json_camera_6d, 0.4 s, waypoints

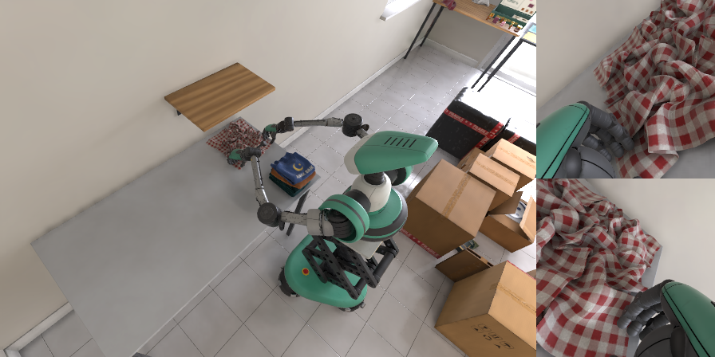R 2 -232 1671, -12 58 80, -74 -59 32, 30, tips 15 25 125, 21 70 125, 4 69 126, -12 70 121, -28 72 109. L -163 -85 1538, -12 58 81, 74 60 -32, 30, tips 15 -25 124, 21 -70 125, 4 -70 125, -13 -70 121, -28 -72 109. Base. Camera 1225, 11 -58 -80
{"right": {"position": [0.002, -0.232, 1.671], "rotation": [-0.664, 0.555, -0.502, -0.738, -0.593, 0.321], "gripper": 0.030, "thumb": [0.015, 0.025, 0.125], "index": [0.021, 0.070, 0.125], "middle": [0.004, 0.069, 0.126], "ring": [-0.012, 0.070, 0.121], "little": [-0.028, 0.072, 0.109]}, "left": {"position": [-0.163, -0.085, 1.538], "rotation": [0.667, -0.557, 0.495, 0.736, 0.598, -0.318], "gripper": 0.030, "thumb": [0.015, -0.025, 0.124], "index": [0.021, -0.070, 0.125], "middle": [0.004, -0.070, 0.125], "ring": [-0.013, -0.070, 0.121], "little": [-0.028, -0.072, 0.109]}, "base": [0.000, 0.000, 0.000]}

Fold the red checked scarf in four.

{"right": {"position": [0.002, -0.226, 1.676], "rotation": [-0.664, 0.555, -0.501, -0.738, -0.594, 0.320], "gripper": 0.030, "thumb": [0.015, 0.025, 0.125], "index": [0.021, 0.070, 0.125], "middle": [0.004, 0.069, 0.126], "ring": [-0.012, 0.070, 0.121], "little": [-0.028, 0.073, 0.109]}, "left": {"position": [-0.164, -0.080, 1.545], "rotation": [0.667, -0.557, 0.495, 0.735, 0.598, -0.318], "gripper": 0.030, "thumb": [0.015, -0.024, 0.124], "index": [0.021, -0.070, 0.125], "middle": [0.004, -0.069, 0.125], "ring": [-0.013, -0.070, 0.121], "little": [-0.028, -0.072, 0.109]}, "base": [0.000, 0.000, 0.000]}
